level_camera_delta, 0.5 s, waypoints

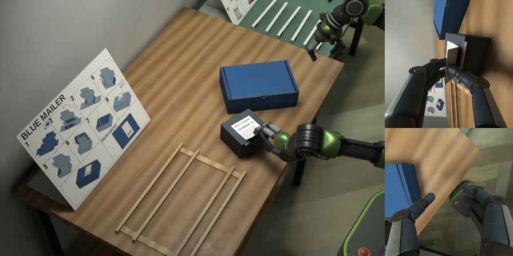R 448 1299 1426, 8 99 11, 97 -10 20, 53, tips 0 -36 145, 12 34 146, -12 35 147. L 208 1337 1110, -54 37 75, 22 93 -30, 0, tips 0 7 144, 12 -7 146, -12 -6 147. Base. Camera 1444, 0 76 65, 100 0 0

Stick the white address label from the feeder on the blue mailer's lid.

R500500500500500500501t500501500i500500500m500500499 L490443517484500488500t500493497i500507497m500509496 B500500500
